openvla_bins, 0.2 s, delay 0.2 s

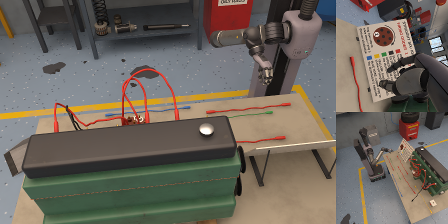R 407 -135 1306, -8 89 46, 57 42 -71, 3, tips 17 32 105, 18 66 106, 4 29 64, -11 66 102. Base. Camera 1102, -4 -69 -72

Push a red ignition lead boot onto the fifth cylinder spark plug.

138 158 133 140 147 132 8 128 128 128 128 128 128 128 128 128 128 128 128 128 128 128
